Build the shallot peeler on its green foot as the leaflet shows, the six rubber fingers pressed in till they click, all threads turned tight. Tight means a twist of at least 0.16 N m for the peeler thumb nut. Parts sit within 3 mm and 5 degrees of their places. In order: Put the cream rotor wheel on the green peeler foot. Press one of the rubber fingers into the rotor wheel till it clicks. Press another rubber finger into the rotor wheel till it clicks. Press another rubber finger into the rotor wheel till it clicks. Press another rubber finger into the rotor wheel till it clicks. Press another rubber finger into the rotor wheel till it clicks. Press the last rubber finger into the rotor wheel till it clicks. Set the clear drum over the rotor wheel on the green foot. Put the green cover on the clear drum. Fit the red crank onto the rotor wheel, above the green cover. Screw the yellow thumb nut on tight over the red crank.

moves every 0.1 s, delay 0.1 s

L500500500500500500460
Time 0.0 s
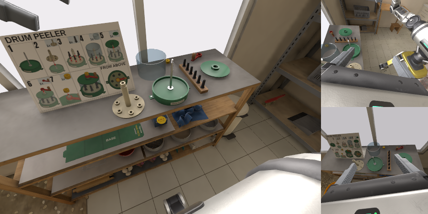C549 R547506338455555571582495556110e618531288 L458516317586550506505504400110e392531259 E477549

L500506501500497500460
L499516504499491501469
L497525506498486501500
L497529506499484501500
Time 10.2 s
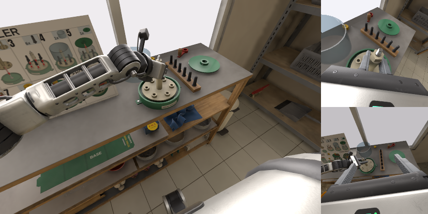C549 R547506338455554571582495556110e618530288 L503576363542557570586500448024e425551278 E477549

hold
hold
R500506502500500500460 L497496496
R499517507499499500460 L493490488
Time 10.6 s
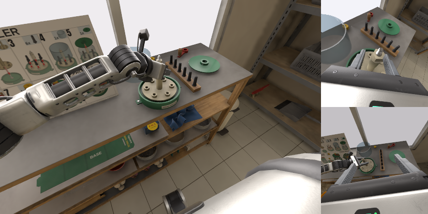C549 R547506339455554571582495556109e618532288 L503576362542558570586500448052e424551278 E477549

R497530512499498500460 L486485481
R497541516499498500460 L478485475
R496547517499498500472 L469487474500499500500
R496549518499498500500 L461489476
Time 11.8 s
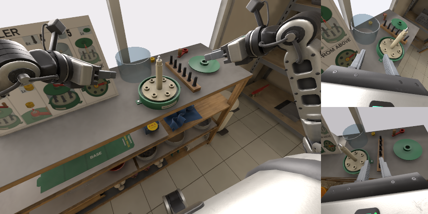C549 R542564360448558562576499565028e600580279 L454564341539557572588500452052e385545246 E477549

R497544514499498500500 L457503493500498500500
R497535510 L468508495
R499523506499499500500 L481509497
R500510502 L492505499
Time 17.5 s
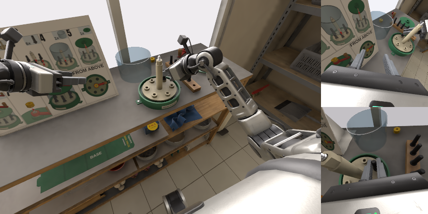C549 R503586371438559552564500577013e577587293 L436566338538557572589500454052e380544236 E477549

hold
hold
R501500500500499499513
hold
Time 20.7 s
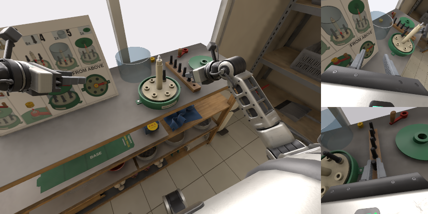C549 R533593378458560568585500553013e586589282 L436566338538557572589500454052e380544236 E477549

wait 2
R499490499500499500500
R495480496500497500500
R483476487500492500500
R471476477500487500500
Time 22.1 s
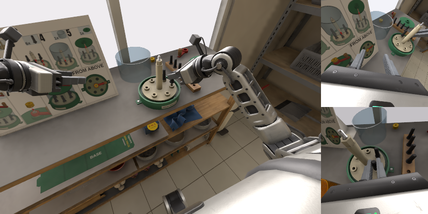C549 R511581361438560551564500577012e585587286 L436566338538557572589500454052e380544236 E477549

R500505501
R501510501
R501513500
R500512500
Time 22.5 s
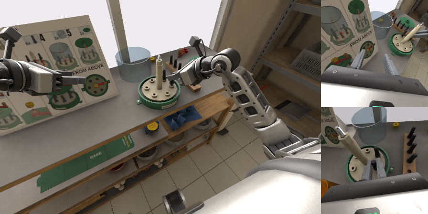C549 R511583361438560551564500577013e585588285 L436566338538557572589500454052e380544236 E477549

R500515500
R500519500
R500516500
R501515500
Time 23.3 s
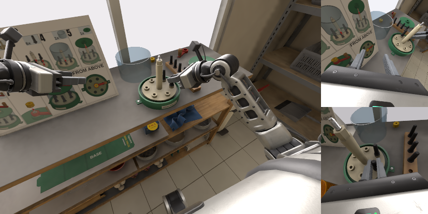C549 R511586361437558551563500577013e585588284 L436566338538557572589500454052e380544236 E477549

hold
hold
R501500499500500499513
hold
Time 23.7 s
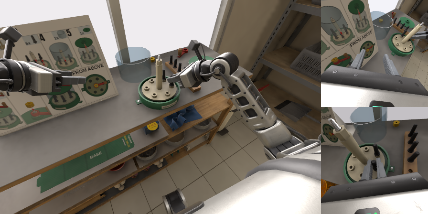C549 R511585361438559551563500577013e585588284 L436566338538557572589500454052e380544236 E477549

R500500500
hold
R500499500
R504491497
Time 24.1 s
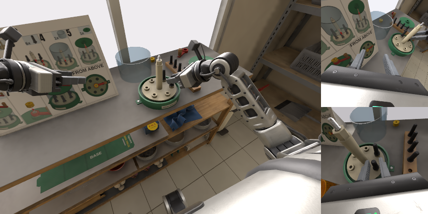C549 R511586361438560551563499577026e585588284 L436566338538557572589500454052e380544236 E477549

R509483495500501500500
R518483495500504500503e508497496
R527487499500507501500e510498491
R530495515500510501500
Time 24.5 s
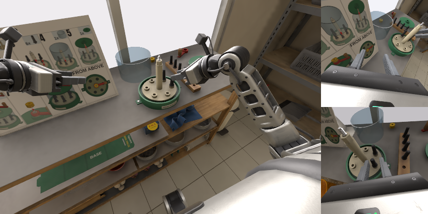C549 R519579359441559555568500574029e589586283 L436566338538557572589500454052e380544236 E477549

R527503532500512500500
R522508542500512500500
R518509542500512500500
R513507535500510500500
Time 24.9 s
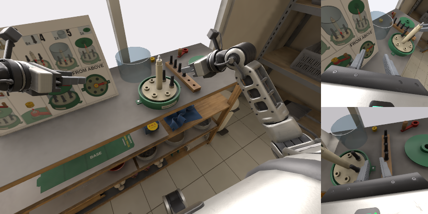C549 R529581375451560564580500561029e588585287 L436566338538557572589500454052e380544236 E477549

R508505525500507500500
R504503513500504500500
hold
hold
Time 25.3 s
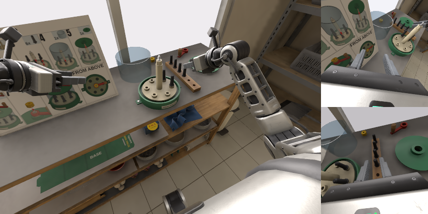C549 R532583382456560567584500555029e586585290 L436566338538557572589500454052e380544236 E477549

R500500500
R499501501
R497507504
R496513506
R495516508
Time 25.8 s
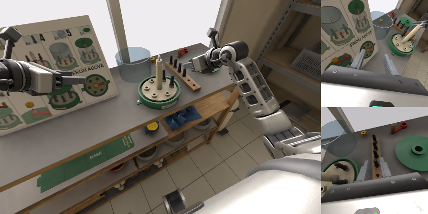C549 R531585383456560567583500555029e584585290 L436566338538557572589500454052e380544236 E477549

R495516508
R495515507
R496513506
R497508503
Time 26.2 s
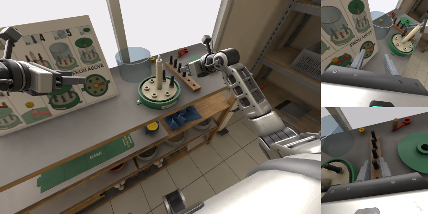C549 R529591386456560567583500555029e582586290 L436566338538557572589500454052e380544236 E477549

R499503501
hold
R500500500500500500471
hold
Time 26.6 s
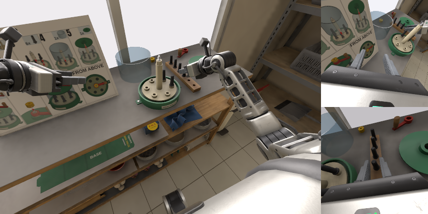C549 R528593387456560567583500555029e582587290 L436566338538557572589500454052e380544236 E477549

hold
hold
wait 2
R502492497500499500500
R504485491500498500500e505498499
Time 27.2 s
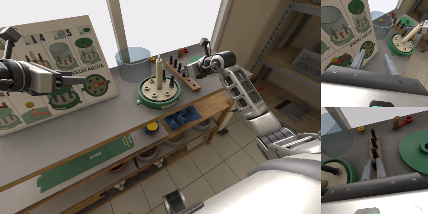C549 R528593387456560567583500555012e582587290 L436566338538557572589500454052e380544236 E477549

R505483476500496500500e512499490
R504484461500494500500e520500480
R497485453500492500500e519500477
R488486450500491500500e514501480
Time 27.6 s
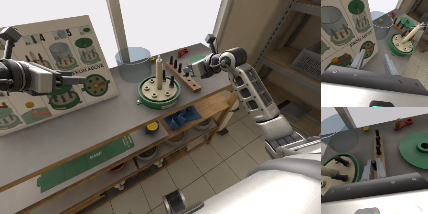C549 R530585374451559564579500561012e589587283 L436566338538557572589500454052e380544236 E477549

R480487451500491500500e509502484
R474489453499491500500e503503489
R467492459499491500500
R462497467500492500500
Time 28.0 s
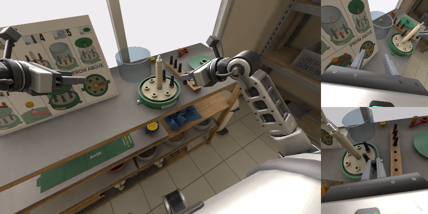C549 R520580354443560557571500571012e590588278 L436566338538557572589500454052e380544236 E477549

R465503484500493500500
R472507500500494500500
R484506504
hold
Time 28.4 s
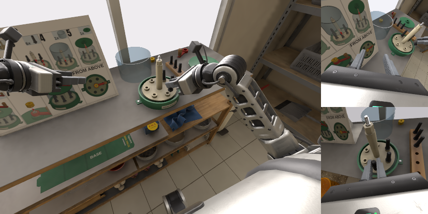C549 R508581348439560552564499577012e586589281 L436566338538557572589500454052e380544236 E477549

R499500500
hold
R500501501
R501505501499500501500
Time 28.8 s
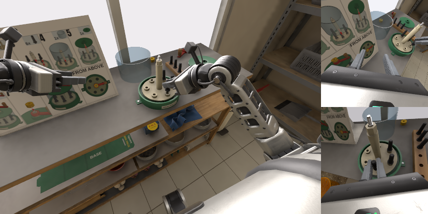C549 R506582349438560551564499577012e585590281 L436566338538557572589500454052e380544236 E477549

R501509501
R501511500
R500512500
R500515500
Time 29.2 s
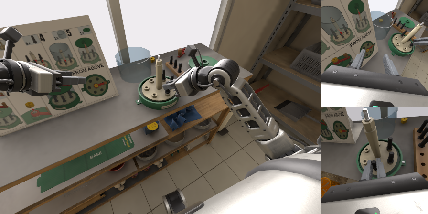C549 R506585349437559551564500577013e586591279 L436566338538557573589500454052e380544236 E477549

R500518500
R500515500
R501514500
R500508500
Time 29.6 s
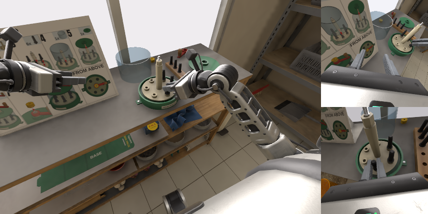C549 R506586349436557552564500577013e586591277 L436566338538557573589500454052e380544236 E477549

R500501500
R500500500
hold
hold
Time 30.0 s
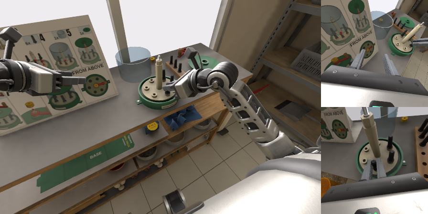C549 R506586349438559551564501577013e586591279 L436566338538557572589500454052e380544236 E477549

hold
R501500500500500500510
R501500500500500500504
R501499501
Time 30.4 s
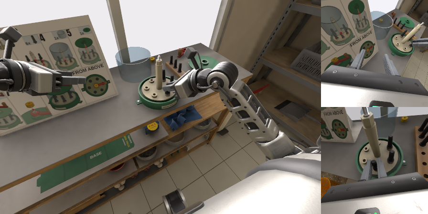C549 R507586349438559551564501577023e586591278 L436566338538557572589500454052e380544236 E477549

R505499506
R510500513
R511500517
R509500517
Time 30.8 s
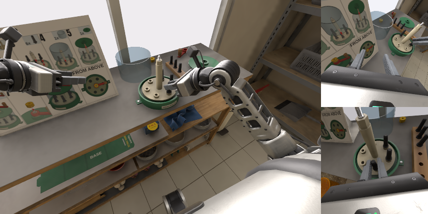C549 R509586352438559551564501577017e587589279 L436566338538557572589500454052e380544236 E477549

R504500511
R502499503500500500509
R504491497e500499501
R507481495
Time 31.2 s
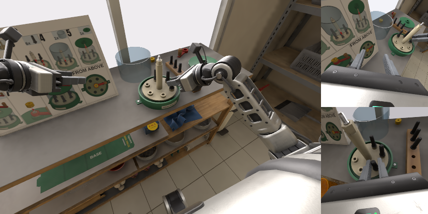C549 R511585356438559551563501577026e588588282 L436566338538557572589500454052e380544236 E477549

R508472501500503500500
R509469511500506500500
R512478527500507499500
R515491540500508499503
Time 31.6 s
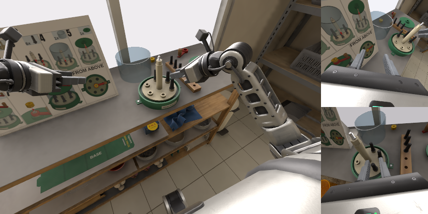C549 R515575357440559554567501574026e588585286 L436566338538557572589500454052e380544236 E477549

R516503546500509500500
R517509546500509500500
R517514544500508500500
R515517541501508500500
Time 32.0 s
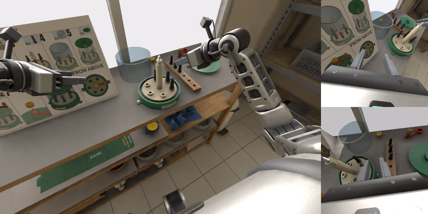C549 R523575379448560561577500564029e584581296 L436566338538557572589500454052e380544236 E477549

R511519531501507500500e489503504
R507519519500505500500e491505500
R504512509500503500500
hold
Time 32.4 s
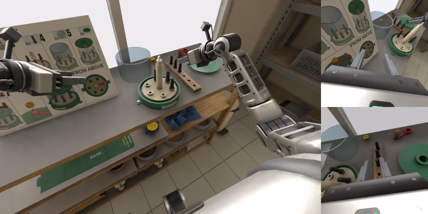C549 R527582390454560565582501557029e581582297 L436566338538557572589500454052e380544236 E477549

hold
hold
hold
R497506503
R495513507
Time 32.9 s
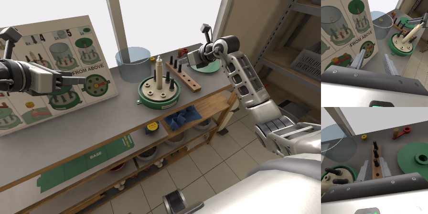C549 R527583391454560566582500557029e581583297 L436566338538557572589500454052e380544236 E477549

R495516508
R495516508501500500500
R495516507
R496514506
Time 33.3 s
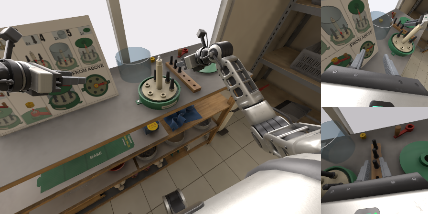C549 R525589394454559566582500557029e579583297 L436566338538557572589500454052e380544236 E477549

R498508504
hold
hold
R500500500500500500471
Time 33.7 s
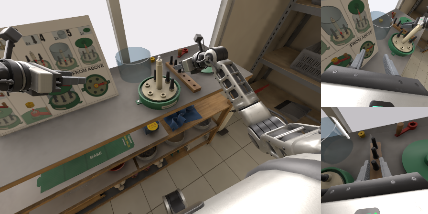C549 R524593395454559566582500557029e577584297 L436566338538557572589500454052e380544236 E477549

hold
hold
hold
hold
hold
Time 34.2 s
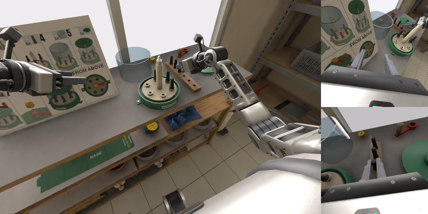C549 R524593395454559566582500557012e577584297 L436566338538557572589500454052e380544236 E477549

R501492497
R504484492
R511481481500498500500
R516481468500495500500
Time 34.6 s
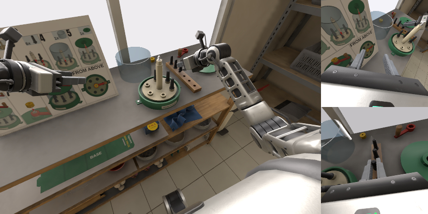C549 R526588391454559566582500558012e581583296 L436566338538557572589500454052e380544236 E477549

R514480459500494500500e527500479
R510479455499494500500e523500478
R502480453499494500500
R494481453500494500500
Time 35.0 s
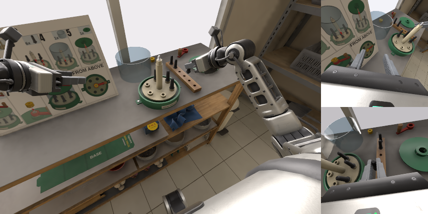C549 R530579372448559561576500565012e591583286 L436566338538557572589500454052e380544236 E477549

R484483454500495500500
R476486455499494500500
R469490458499494500500
R464496463500494500500
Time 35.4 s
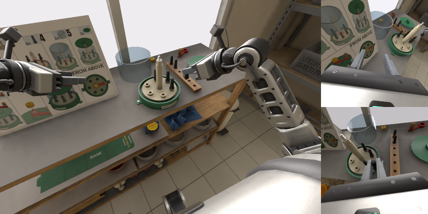C549 R521572353443560557571500571012e593584283 L436566338538557572589500454052e380544236 E477549

R461507473500494500500
R461518484500494501500e479513500
R468522496500495501500
R479520504500497500500
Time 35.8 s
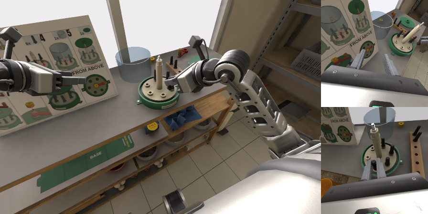C549 R505578345439559552565500576012e586588283 L436566338538557572589500454052e380544236 E477549

R490512504
hold
hold
hold
R500505501500499500500
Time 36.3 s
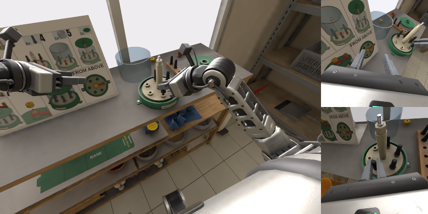C549 R502581346438560551564500577012e584589283 L436566338538557572589500454052e380544236 E477549

R500510502
R500512501
R500512500
R501515500499500500500
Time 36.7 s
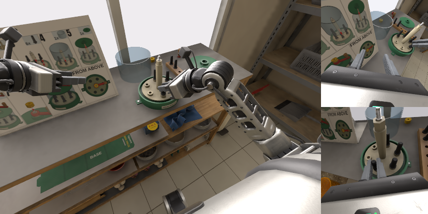C549 R502585347438559551563499577013e585590280 L436566338538557573589500454052e380544236 E477549

R501517500
R500515500
R500514500
R500508500
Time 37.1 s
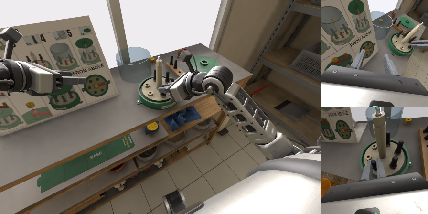C549 R502586347436557552563500578013e586591279 L436566338538557573589500454052e380544236 E477549

R500501500
R500500500
hold
R501500500
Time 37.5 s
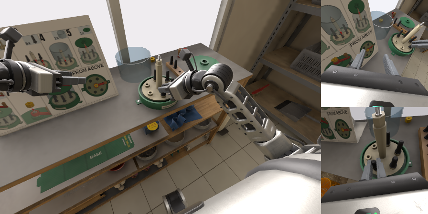C549 R502585347437559551563500577013e585590280 L436566338538557572589500454052e380544236 E477549

hold
R500500500500500500510
R500500500500500500504
hold
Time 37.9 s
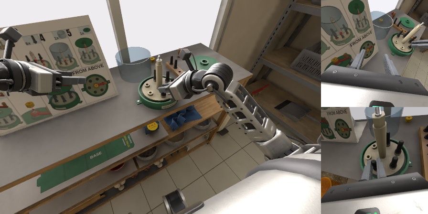C549 R502586347437559551563500578023e585590280 L436566338538557572589500454052e380544236 E477549

hold
R501500501
R508500505
R516500509
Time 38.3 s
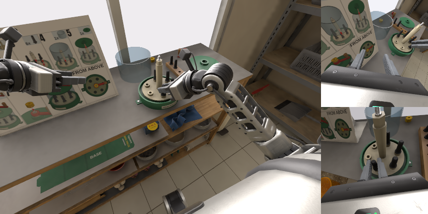C549 R502586347437559551563500578017e585590280 L436566338538557572589500454052e380544236 E477549

R518500513
R514500514
R508500509
R504498503500500500509
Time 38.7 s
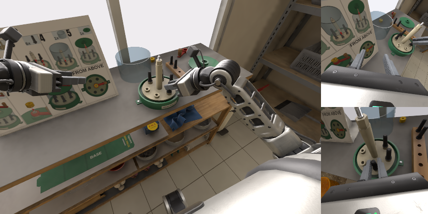C549 R510586352437559551563500578017e590587281 L436566338538557572589500454052e380544236 E477549

R505489497
R508478496500501499507
R509470508500503499500
R508469525500506500500
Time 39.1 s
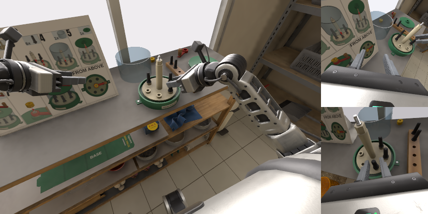C549 R512579352438560551564500577028e591584285 L436566338538557572589500454052e380544236 E477549

R509481542500507500500e487492528
R511495552500507500500
R511505555500508500500
R511509555500508500500
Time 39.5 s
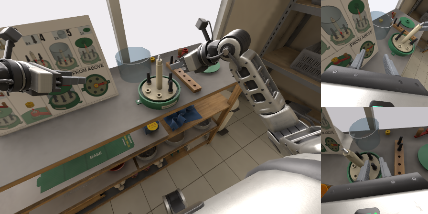C549 R517572371444560557571500570028e586580296 L436566338538557572589500454052e380544236 E477549

R511513555500508500500
R511517553501508500500
R509520541501507500500
R506520527501505500500
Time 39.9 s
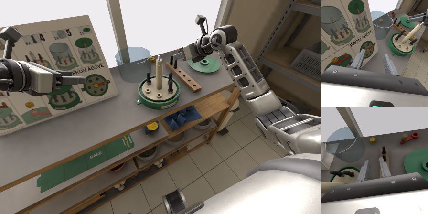C549 R521578394451560563579500561028e579578303 L436566338538557572589500454052e380544236 E477549

R503512514
R501505504
hold
hold
